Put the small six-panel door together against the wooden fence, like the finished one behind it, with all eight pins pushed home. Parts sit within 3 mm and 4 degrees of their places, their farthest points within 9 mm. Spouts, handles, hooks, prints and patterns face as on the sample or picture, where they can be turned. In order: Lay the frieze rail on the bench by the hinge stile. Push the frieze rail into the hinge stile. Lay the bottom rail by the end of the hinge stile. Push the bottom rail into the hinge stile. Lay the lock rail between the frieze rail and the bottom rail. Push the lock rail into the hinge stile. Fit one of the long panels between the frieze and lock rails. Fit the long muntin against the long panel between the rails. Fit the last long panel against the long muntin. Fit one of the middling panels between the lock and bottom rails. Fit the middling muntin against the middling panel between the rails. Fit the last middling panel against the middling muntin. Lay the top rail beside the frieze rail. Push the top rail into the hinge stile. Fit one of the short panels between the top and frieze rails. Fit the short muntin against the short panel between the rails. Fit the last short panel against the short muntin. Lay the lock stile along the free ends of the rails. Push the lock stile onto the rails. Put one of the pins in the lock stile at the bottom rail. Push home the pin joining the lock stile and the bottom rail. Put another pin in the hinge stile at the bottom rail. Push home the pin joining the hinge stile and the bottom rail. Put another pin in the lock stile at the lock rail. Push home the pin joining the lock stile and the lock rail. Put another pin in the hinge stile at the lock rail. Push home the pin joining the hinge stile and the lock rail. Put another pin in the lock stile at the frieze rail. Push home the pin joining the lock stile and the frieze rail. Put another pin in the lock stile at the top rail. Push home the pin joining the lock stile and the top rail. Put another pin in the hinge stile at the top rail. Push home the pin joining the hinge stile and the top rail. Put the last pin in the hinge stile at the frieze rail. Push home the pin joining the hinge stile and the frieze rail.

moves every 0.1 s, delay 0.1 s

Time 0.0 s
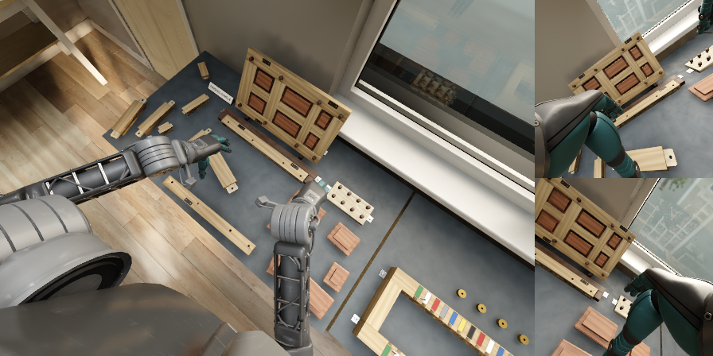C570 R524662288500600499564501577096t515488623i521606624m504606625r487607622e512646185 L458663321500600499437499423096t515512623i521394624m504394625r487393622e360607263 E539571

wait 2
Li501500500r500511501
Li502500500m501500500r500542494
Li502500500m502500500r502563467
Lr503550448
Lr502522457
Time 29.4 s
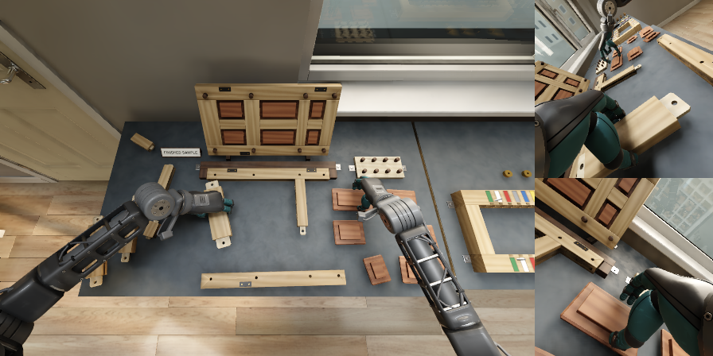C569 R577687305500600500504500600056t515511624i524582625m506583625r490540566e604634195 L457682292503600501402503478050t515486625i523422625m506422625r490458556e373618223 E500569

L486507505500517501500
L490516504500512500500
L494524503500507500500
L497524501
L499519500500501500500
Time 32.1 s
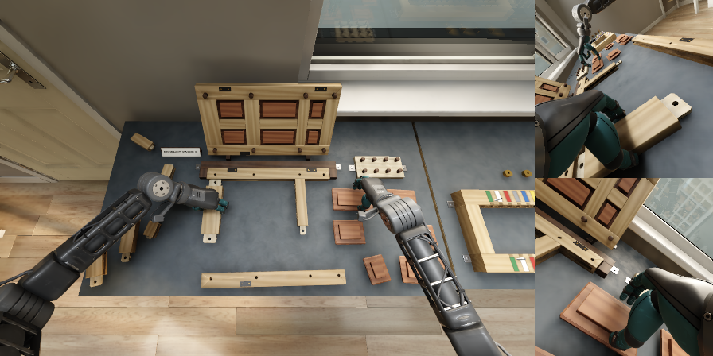C569 R577687305500600500504500600056t515511624i524582625m506583625r490540566e604634195 L451692297503600500400503501050t515486624i524422625m507422625r490457556e378621230 E500569

hold
hold
R499500502
hold
R500499502
hold
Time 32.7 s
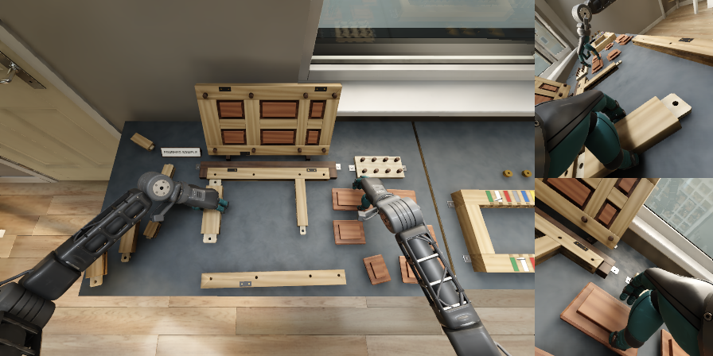C569 R577687305500600500504500600056t515511624i524582625m506583625r490540566e604634195 L451693297503600499400503501050t515486624i524422625m507422625r490457556e379621230 E500569

hold
L500499502t500477496i499512498m499511498
L500500500t499500500i500501500m500501500
Lt500502500i500498500m500498500
Lt500503500i500496500m500496500
Lt500509499i500490500m500489500r500501502
L500499498i499489500m500488500r500501505
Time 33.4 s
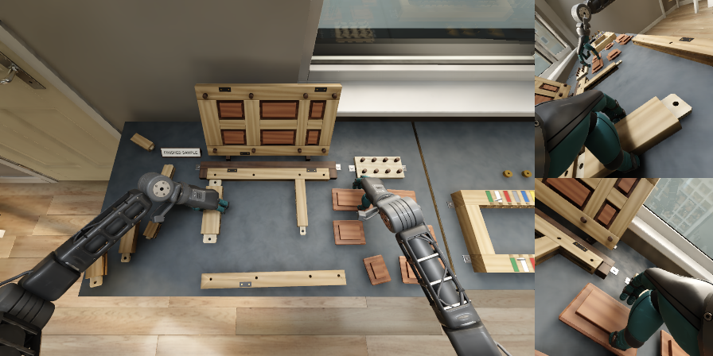C569 R577687305500600500504500600056t515511624i524582625m506583625r490540566e604634195 L451693297503600500400503501056t515490625i524419625m507419625r490457556e378621229 E500569

L500500488t500504500i499496500m500494500r500501505
L500501476t500499500m499501500r500501505
L500501463500500501500t500497500i500503500r500501505
L500501455t500498500r500502504
L500501450500500501500m500501500r500501503
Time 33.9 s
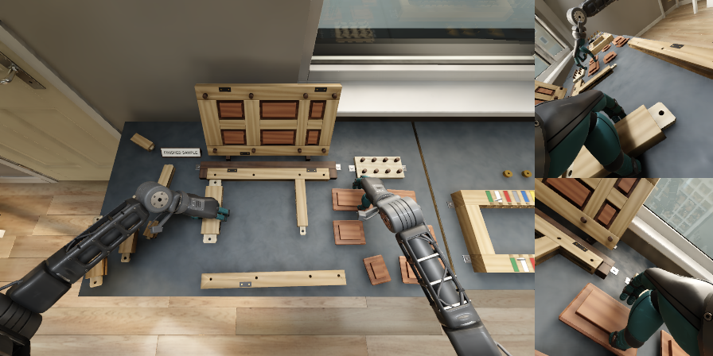C569 R577687305500600500504500600056t515511624i524582625m506583625r490540566e604634195 L451693288502600500400502501068t515495624i523412625m506412625r490459563e374619224 E500569

L499501450500500501500
L493501458500500501500
L484500470
L477500486
L475500498t500499500
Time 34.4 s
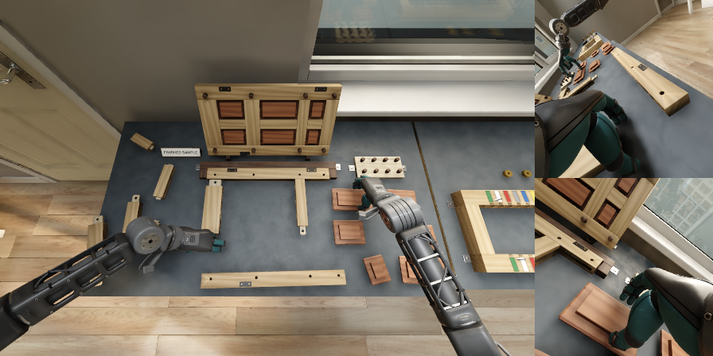C569 R577687305500600500504500600056t515511624i524582625m506583625r490540566e604634195 L447693265500600501400500501067t515494624i524413625m506412625r490460566e364607212 E500569

L483500508
L493500514
L499500516
L499500519
L499499522
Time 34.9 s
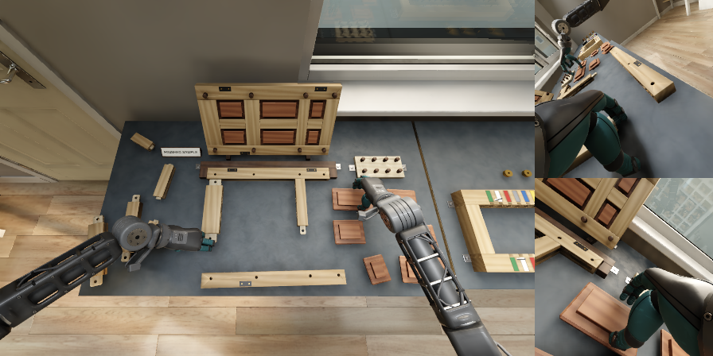C569 R577687305500600500504500600056t515511624i524582625m506583625r490540566e604634195 L440693267501600499400501502066t515494624i524413625m509412625r490460566e363604213 E500569

L499499525m497501500
R500499504 L499499527m495502500
L499499526m493503501
L499498525m491504501
L500497522m489506501
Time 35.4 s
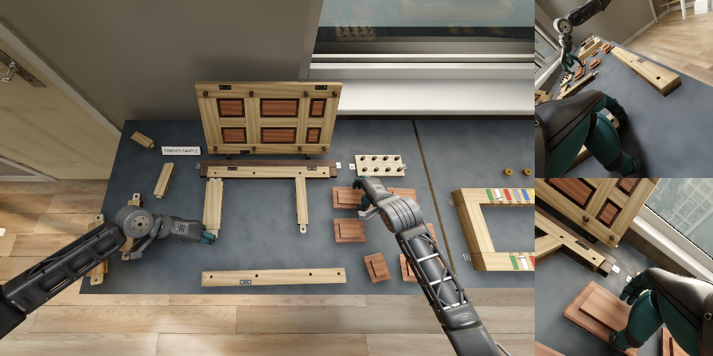C569 R576687304500600499504501600056t515511624i524582625m506583625r490540566e604634196 L440693272501600497400501505068t515494624i525413625m515409625r490460566e365608216 E500569

L501497515m487508501
L501498502m490509500
L499499499501496501500m491507499
L499499503m493506499
Lm495503499
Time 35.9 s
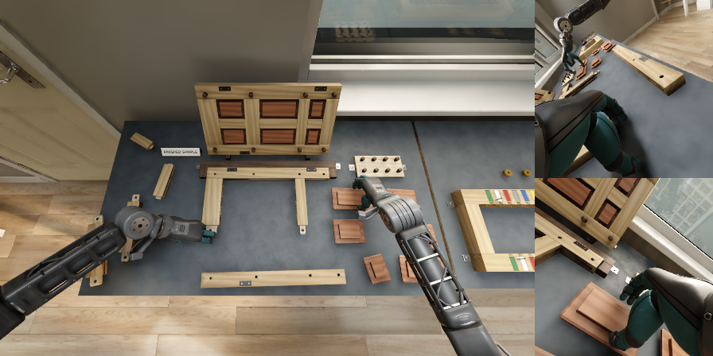C569 R577687305500600500504500600056t515511624i524582625m506583625r490540566e604634195 L440693273500600499400500503065t515494624i524413625m505414626r490460566e365607215 E500569

hold
Lt500498500m500502500
L499499503i500502500m501501500
L500497499
L500487498i500501500
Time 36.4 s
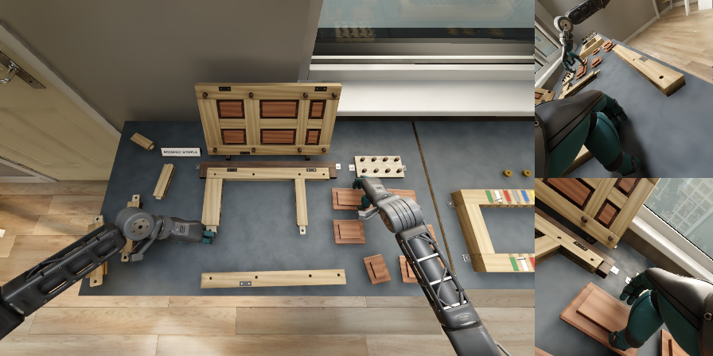C569 R577687305500600500504500600056t515511624i524582625m506583625r490540566e604634195 L441693272500600499400500502063t515492624i524414625m504416625r490460566e365607215 E500569

L498476499m501500500
L484474499500498500500
L468477498500497500500m502499500
L454487497500497500500m501499500
L447496497500496500500m501499500
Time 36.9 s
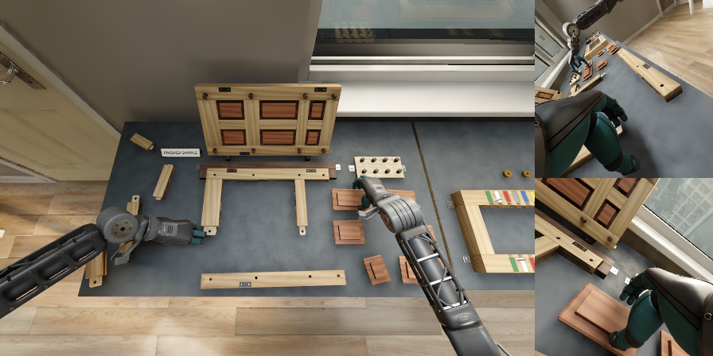C569 R577687305500600500504500600056t515511624i524582625m506583625r490540566e604634195 L434683271500600500400500499062t515492624i524415625m506416625r490460566e358594213 E500569

L445500498499496500500
L445500498499496500500
L445500497500495500500
L444500497500495500500
L444500498500496500500
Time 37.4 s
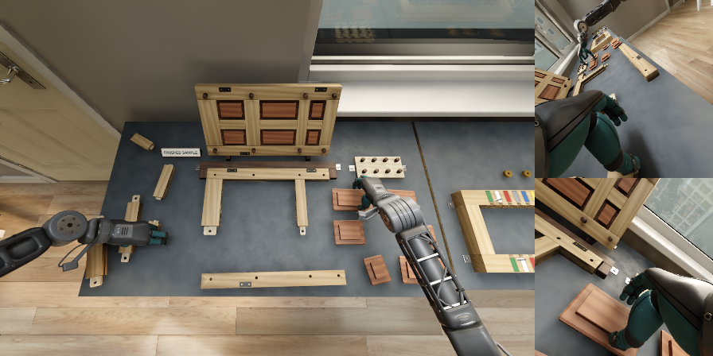C569 R577687305500600500504500600056t515511624i524582625m506583625r490540566e604634195 L405682270500600500400500491062t515492624i524415625m507415625r490460566e354571214 E500569

L445500498500496499500
L445500498500495500500
L445501497500495500500
L449502498500496500500
L455504498500497500500
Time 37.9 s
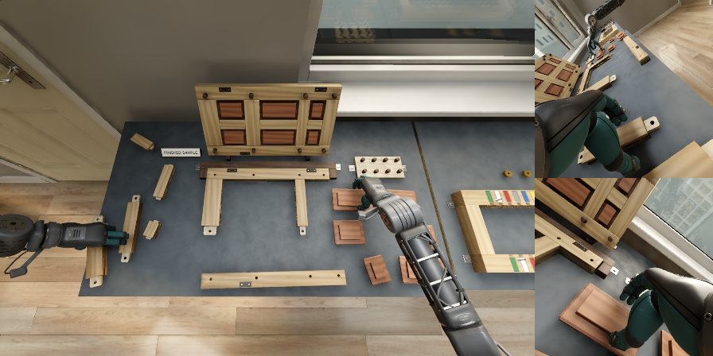C569 R577687305500600500504500600056t515511624i524582625m506583625r490540566e604634195 L374682270500600500402500482062t515492624i524415625m507415625r490460566e354563215 E500569

L468507498499498501500
L481510499499498501500
L492508500
hold
hold
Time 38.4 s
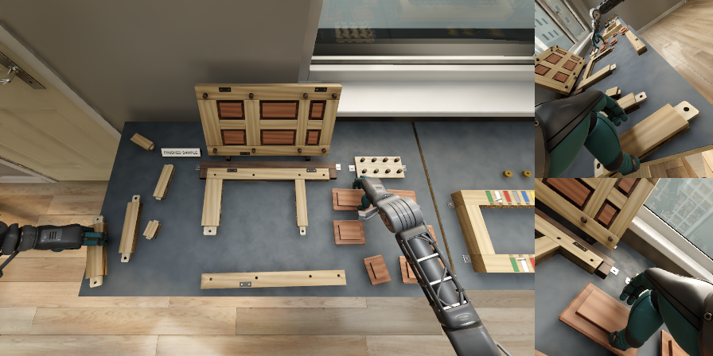C569 R577687305500600500504500600056t515511624i524582625m506583625r490540566e604634195 L359685269500600500402500478062t515492624i524415625m507415625r490460566e354569214 E500569

L500500500
L500501498
L501505494
L503510490
L503513491
